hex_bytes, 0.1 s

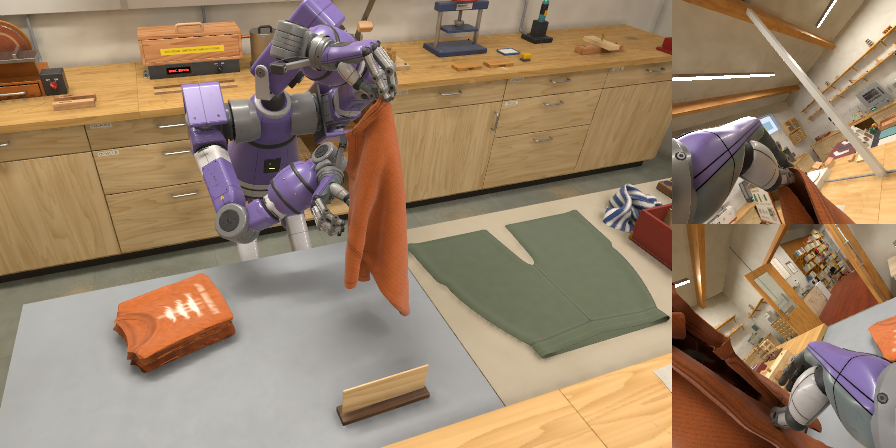R 42 618 877, 62 20 -75, -77 1 -64, 32, tips 15 23 124, 21 71 125, 4 70 126, -12 71 122. L 96 333 860, 64 67 -38, -58 74 35, 0, tips 16 -39 125, 22 -52 126, 3 -48 126, -13 -47 122. Base. Camera 1721, 1 58 81, 100 -2 0

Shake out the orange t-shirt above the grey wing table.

80580A80D800800800A9D8008008008008008008007ED7F98007ED800800800800800800800FF1800800800800800800800800800800800800800800800
